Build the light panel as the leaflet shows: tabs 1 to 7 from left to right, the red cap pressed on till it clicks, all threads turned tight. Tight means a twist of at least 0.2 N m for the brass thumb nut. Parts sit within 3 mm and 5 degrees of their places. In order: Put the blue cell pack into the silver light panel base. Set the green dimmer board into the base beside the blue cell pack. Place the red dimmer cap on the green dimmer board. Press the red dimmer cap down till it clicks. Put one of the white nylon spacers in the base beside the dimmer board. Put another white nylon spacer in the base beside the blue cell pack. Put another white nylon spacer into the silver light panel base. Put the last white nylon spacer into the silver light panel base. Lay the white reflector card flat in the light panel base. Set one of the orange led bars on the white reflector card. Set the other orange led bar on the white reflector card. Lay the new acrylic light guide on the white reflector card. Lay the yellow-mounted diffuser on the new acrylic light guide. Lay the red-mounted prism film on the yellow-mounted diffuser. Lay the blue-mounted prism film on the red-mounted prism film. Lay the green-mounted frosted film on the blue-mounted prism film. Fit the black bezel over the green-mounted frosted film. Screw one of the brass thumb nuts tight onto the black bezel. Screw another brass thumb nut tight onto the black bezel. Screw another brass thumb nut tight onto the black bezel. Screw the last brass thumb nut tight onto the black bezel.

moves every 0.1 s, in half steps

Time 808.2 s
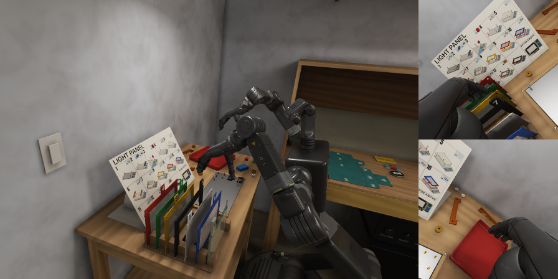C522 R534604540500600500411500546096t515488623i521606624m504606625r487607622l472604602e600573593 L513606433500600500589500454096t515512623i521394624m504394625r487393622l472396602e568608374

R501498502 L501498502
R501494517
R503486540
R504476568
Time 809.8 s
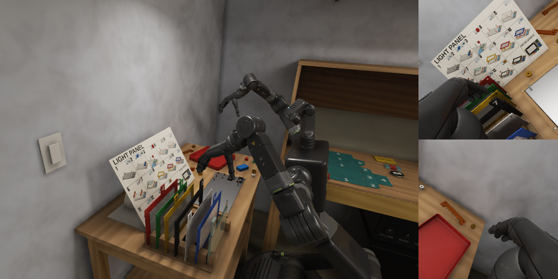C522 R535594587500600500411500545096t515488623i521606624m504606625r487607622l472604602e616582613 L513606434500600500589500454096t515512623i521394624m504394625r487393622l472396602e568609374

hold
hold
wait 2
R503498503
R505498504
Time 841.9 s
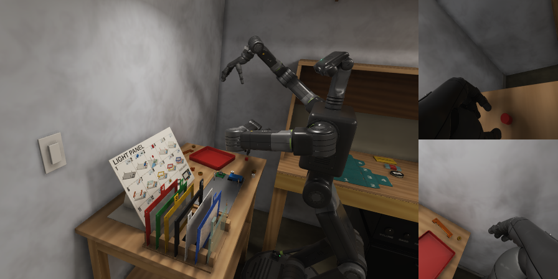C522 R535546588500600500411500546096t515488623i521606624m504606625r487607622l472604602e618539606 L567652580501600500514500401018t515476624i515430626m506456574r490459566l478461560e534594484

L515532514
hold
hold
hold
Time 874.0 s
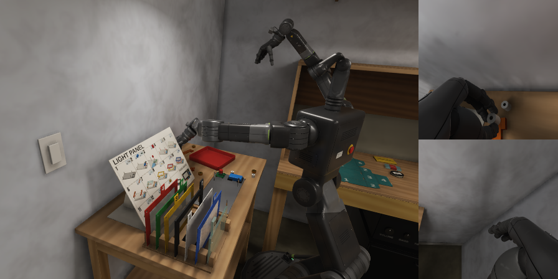C522 R583521619500600500438500579096t515488623i521606624m504606625r487607622l472604602e656526591 L459650550488599496595513530008t514468624i525443625m506446624r490458556l478459551e509586485

L613484542499516498500e501486504
L614484532499516498500e501488504
L617484514500518500500e497490495
L616480495500520500500
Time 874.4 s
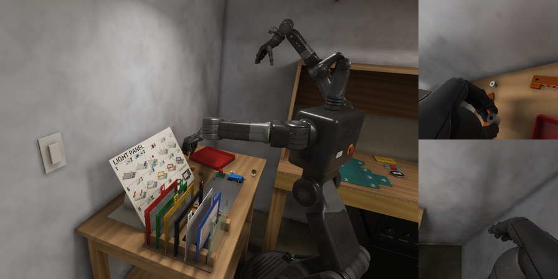C522 R583521619500600500438500579096t515488623i521606624m504606625r487607622l472604602e656525591 L481648555487599497597513519008t514468624i525443625m506446624r490458556l478459551e509583485

L609480466500520500500
L600480445501520498500
L584482424501518498500e485486434
L573484408499518498500
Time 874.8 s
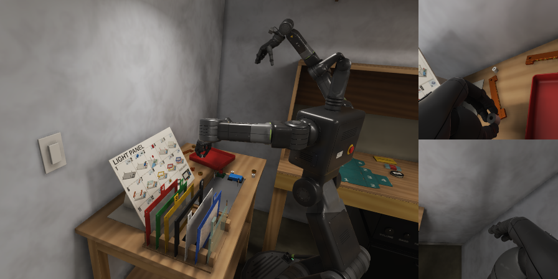C522 R584521619500600500438500579096t515488623i521606624m504606625r487607622l472604602e656526591 L499644544487599499599513506008t514468624i525443625m506446624r490458556l478459551e506582475

L563484399498516499500
L559486394498516499500
L554486395501516498500
L552486396501514498500e504490404
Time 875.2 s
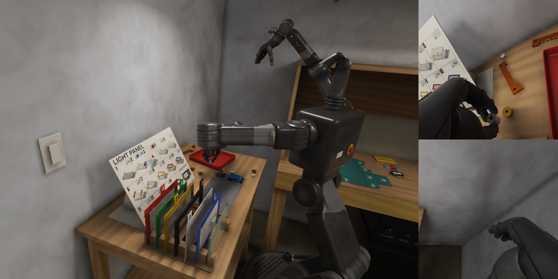C522 R583521619500600500438500579096t515488623i521606624m504606625r487607622l472604602e656526591 L509642527487599500599513496008t514468624i525443625m506446624r490458556l478459551e505580458

L544494410498512499500
L535510433498510499500
L521518460i497510496m500503499r499499499l500499499
L511512482t502491498i497508497m500501500
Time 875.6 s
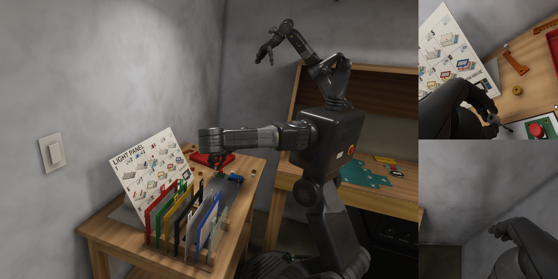C522 R583521619500600500438500579096t515488623i521606624m504606625r487607622l472604602e656526591 L516643513488599501599512489008t514468624i524443625m506446625r490458556l478459551e506580445

hold
hold
hold
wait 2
L501502498
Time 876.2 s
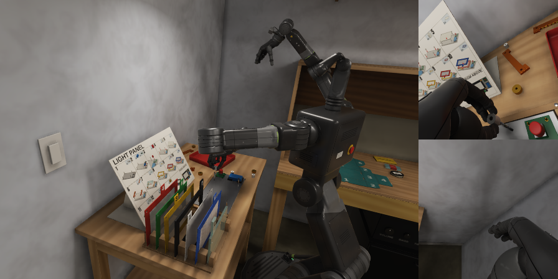C522 R583521619500600500438500579096t515488623i521606624m504606625r487607622l472604602e656526591 L516644513488599501599512489009t514468624i523443625m506445625r489457555l478458550e506581445

L499506498502500499500
L499510498
L499510498503500497500
L501510498
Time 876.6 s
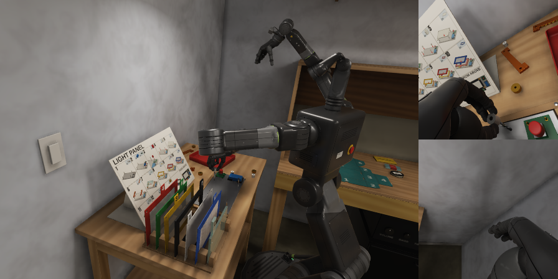C522 R583521619500600500438500579096t515488623i521606624m504606625r487607622l472604602e656526591 L515646512490599502599510489009t514468624i523443625m506445625r489457555l478458550e506581443

L501510498502500499500
L502510501
L502510501
L504508501
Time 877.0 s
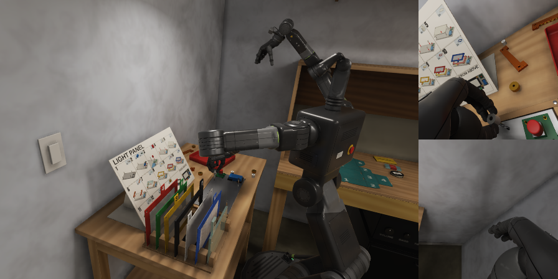C522 R583521619500600500438500579096t515488623i521606624m504606625r487607622l472604602e656526591 L515648512490599503599510489009t514468624i523443625m506445625r489457555l478458550e507582443

L502510499
L502510501
L502510501
L502510501
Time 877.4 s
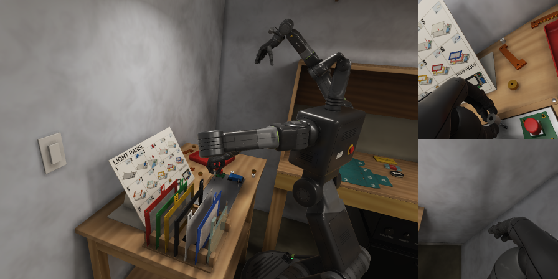C522 R583521619500600500438500579096t515488623i521606624m504606625r487607622l472604602e656526591 L515650512490599503599510490009t514468624i523443625m506446625r489457555l478458550e507583443

L502510499
L502512499
L502514499t502488497i499509497
L502510501t502490497i499508497m500501500
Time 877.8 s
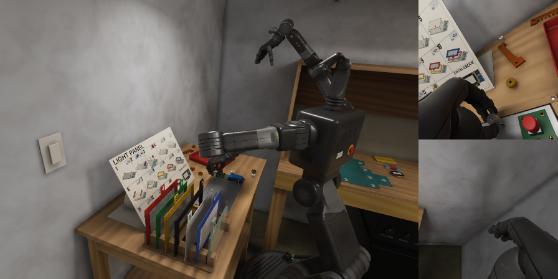C522 R583521619500600500438500579096t515488623i521606624m504606625r487607622l472604602e656526591 L515653512490599503599510489009t514468624i523443625m506445625r489457555l478458550e507584444

L502510501
L502510501
L502510499
L502510499
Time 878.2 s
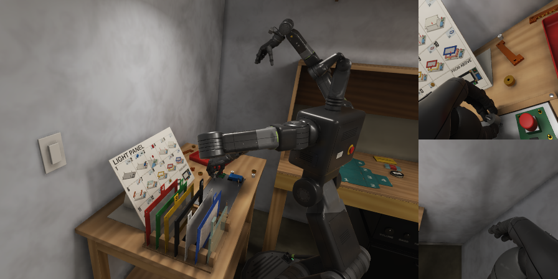C522 R583521619500600500438500579096t515488623i521606624m504606625r487607622l472604602e656526591 L515655512490599503599510489009t514468624i524443625m506445625r489457555l478458550e506585444

L502510499
L502510501
L502510501
L502510501
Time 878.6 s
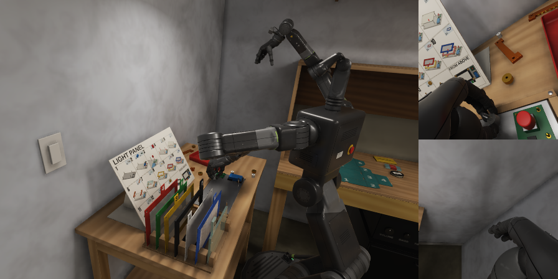C522 R583521619500600500438500579096t515488623i521606624m504606625r487607622l472604602e656526591 L515658512490599503599510489009t514468624i524443625m506445625r489457555l478458550e506586445

L502508499
L502508499
L502508501
L502506501e498498506
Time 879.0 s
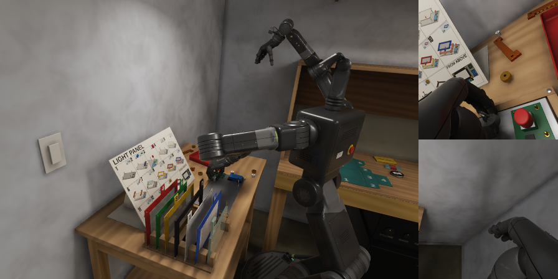C522 R583521619500600500438500579096t515488623i521606624m504606625r487607622l472604602e656526591 L515660512490599503599510489009t514468624i524443625m506445625r489457555l478458550e507587445

Le499496504
hold
hold
hold
Lt501495499i499504499
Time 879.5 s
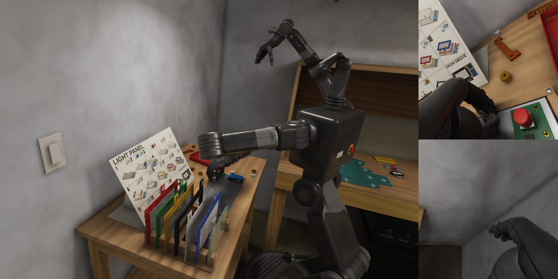C522 R583521619500600500438500579096t515488623i521606624m504606625r487607622l472604602e656526591 L515660512490599503599510489009t514468624i524443625m506445625r489457555l478458550e506587446

Lt500501500i500501500m500501500
Li500499500m500499500
Lt500502500i500498500m500498500
Lt500502500i500498500m500497500
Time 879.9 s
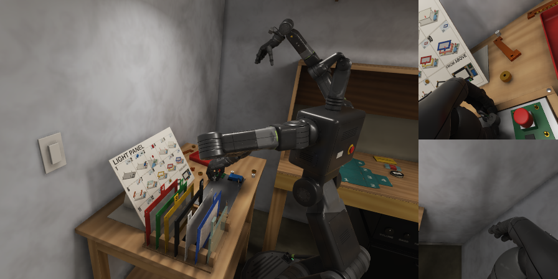C522 R583521619500600500438500579096t515488623i521606624m504606625r487607622l472604602e656526591 L515660512490599503599510489012t514470624i524441626m506445625r489457555l478458550e506587446

Lt500503500i500497500m500496500
Lt501509500i500491500m500488500r500501504l501501503
Lt501510500l500501503
Lt502510500r500502507l501502506
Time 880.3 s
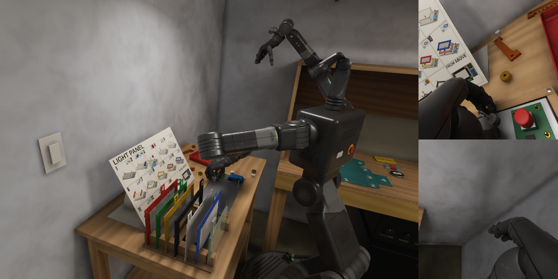C522 R583521619500600500438500579096t515488623i521606624m504606625r487607622l472604602e656526591 L515660512490599503599510490026t514475624i524434626m506434625r490458558l478459553e506587446

Lr500501504l500501503
L502484499
L502456499r500500502l500500502
L499424504t500497501i500499500m500499500r500501503l501501503
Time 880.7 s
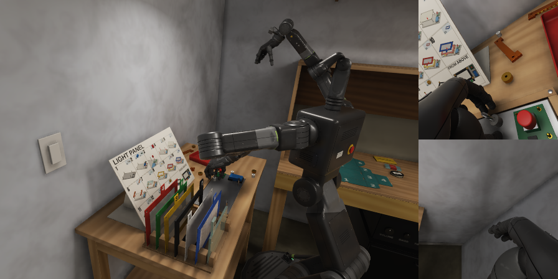C522 R583521619500600500438500579096t515488623i521606624m504606625r487607622l472604602e656526591 L515657512490599503599510490035t516481624i524432626m506432625r490459563l478460556e506586445

L494404513500498500500t500495501
L480416534499494502500r500500502l501500502e494464521
L460450563499488502500
L442486590499482502500
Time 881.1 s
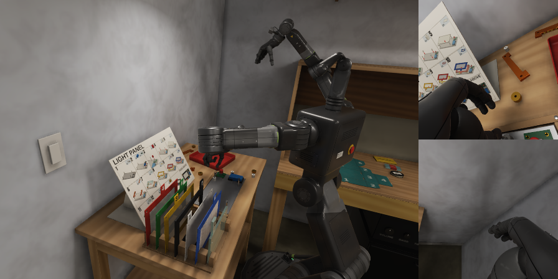C522 R584521619500600500438500579096t515488623i521606624m504606625r487607622l472604602e656526591 L511642518489599502599511493031t516476625i524431626m506431625r490460566l479461559e506580447

L433504598499480502500
L430510597499478502500e497502595
L425512589499478502500
L417510581499478502500
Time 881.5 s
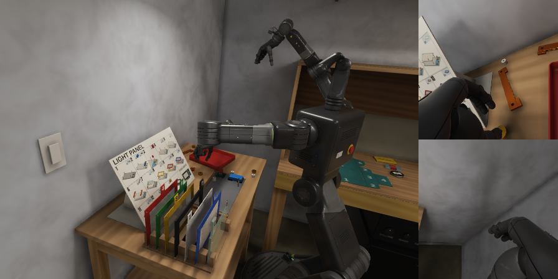C522 R583522620500600500438500579096t515488623i521606624m504606625r487607622l472604602e656526591 L497644537489599500599511507030t516476625i524431626m506431625r490460566l479461560e505580465

L407512567501478502500
L398512553501478502500e509508557
L390512536499478504500e511508551
L386510522499480504500e511508549
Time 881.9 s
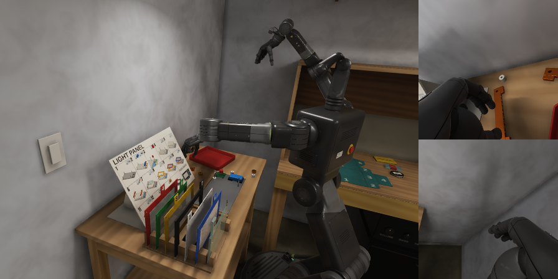C522 R583521619500600500438500579096t515488623i521606624m504606625r487607622l472604602e656526591 L478647548488599498597512522030t516476625i524431626m506431625r490460566l479461560e507582478

L385512512499480504500e514512547
L384512505501480504500
L383512503499480504500
L404522500499484502500
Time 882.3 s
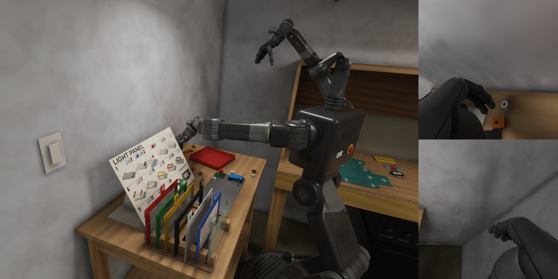C522 R583521619500600500438500579096t515488623i521606624m504606625r487607622l472604602e657525591 L455649550488599495593513535030t516476625i524431626m506431625r490460566l479461560e510585488

L434538498499490502500
L468540497
L487522496
hold
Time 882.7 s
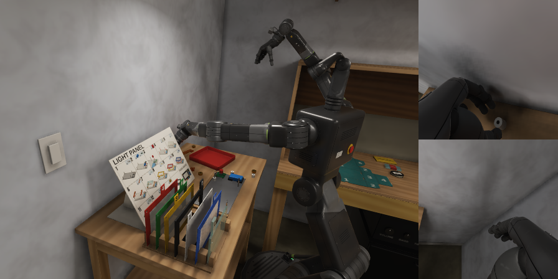C522 R583521619500600500438500579096t515488623i521606624m504606625r487607622l472604602e657525591 L446656551488599494591513539030t516476625i524431626m506431625r490460566l479461560e514590496

hold
hold
L502498499
hold
L502500499
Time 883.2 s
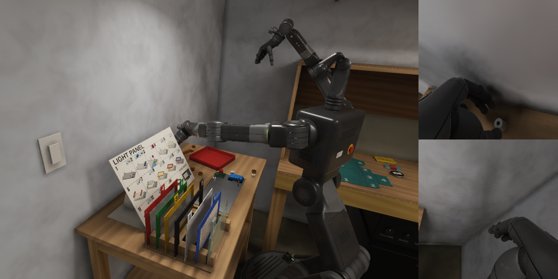C522 R583521619500600500438500579096t515488623i521606624m504606625r487607622l472604602e657525591 L445656550487599495591514539030t516476625i524431626m506431625r490460566l479461560e514590496

L502512499
L503526497
L504532499
L502528499499498502500
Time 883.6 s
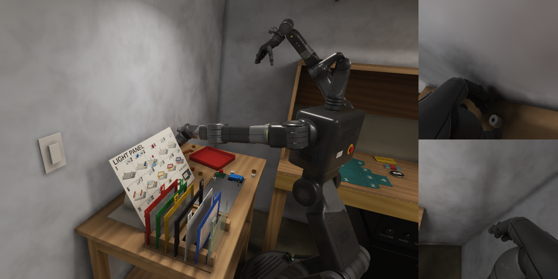C522 R583521619500600500438500579096t515488623i521606624m504606625r487607622l472604602e657525591 L446661550487599495591514539030t516476625i524431626m506431625r490460566l479461560e515593497

L502516499
hold
L503502497
Lt499496500i500504500m500503500
